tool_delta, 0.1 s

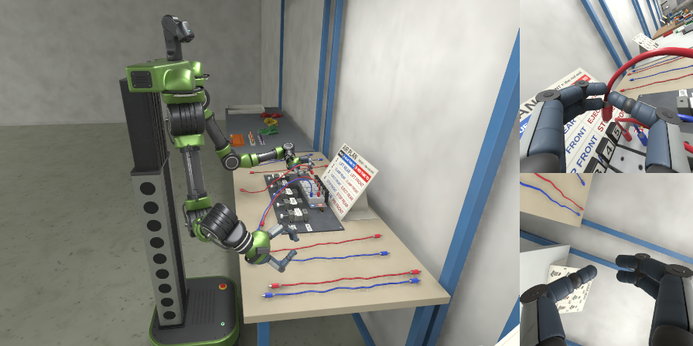R 103 523 679, 94 17 29, 3 -91 42, 23, tips 0 -21 129, 12 20 131, -12 20 130. L 260 592 1401, 62 -9 -78, -60 60 -54, 2, tips 0 10 129, 12 -8 131, -12 -10 130. Base. Camera 804, 0 40 91, 100 0 0

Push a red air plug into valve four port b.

R500500500500500500501t500500500i500500500m500500500 L462488501508492480498t500497498i500503498m500502499 B500500500
